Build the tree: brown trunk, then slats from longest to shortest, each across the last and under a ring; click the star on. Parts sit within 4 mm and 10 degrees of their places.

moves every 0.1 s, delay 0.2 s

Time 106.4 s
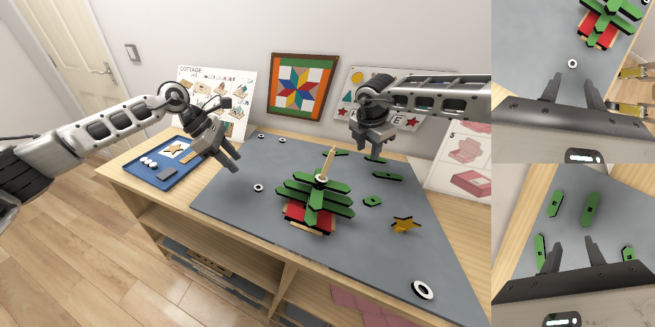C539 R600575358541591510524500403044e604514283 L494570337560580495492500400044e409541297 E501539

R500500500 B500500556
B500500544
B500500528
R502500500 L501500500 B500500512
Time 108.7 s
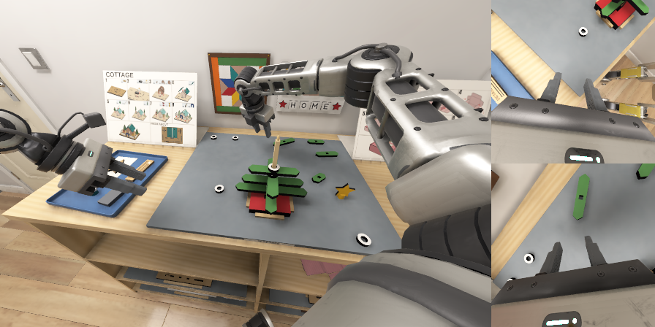C539 R517575391529591530572500430044e557514330 L438570318554580527545500411044e386541236 E469539

hold
R508504504499504501500 L510504504500499499500
R516509509497509503500 L521508509501497498500
R524514513496513505500 L531512513501496498500
R527516514496516506500 L536513516502495498500
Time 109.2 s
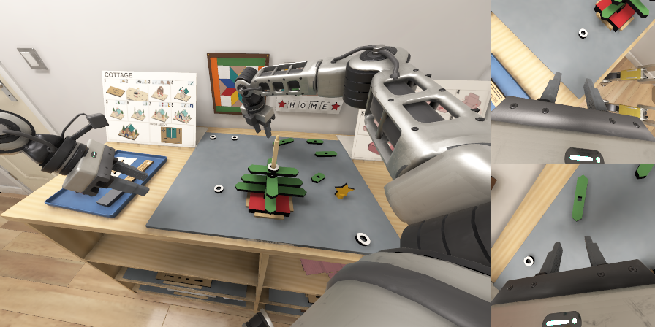C539 R519576392530591528569500427044e557514331 L441571319554579528546500411044e387541236 E469539

R528516515496516506500 L539514517502495497500
R526515514496515506500 L540515517502495497500
R520512511497512505500 L539515517502495497500
R514509508499509503500 L539514517502495497500
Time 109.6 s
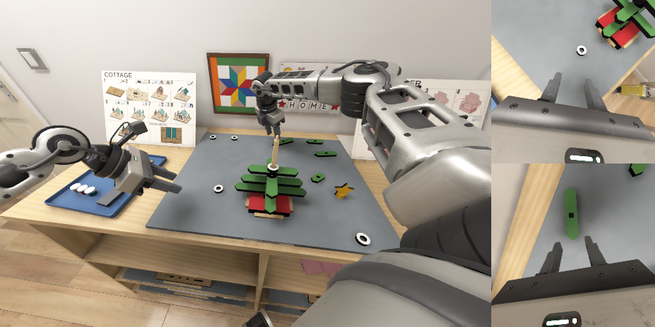C539 R531583398526595515550500414044e558519331 L457577326555576534552500415044e392545243 E469539

R507504504 L537514516502495497500
R503501501500501500500 L533513514502495497500
L526509511502496498500
L519507508502497499500
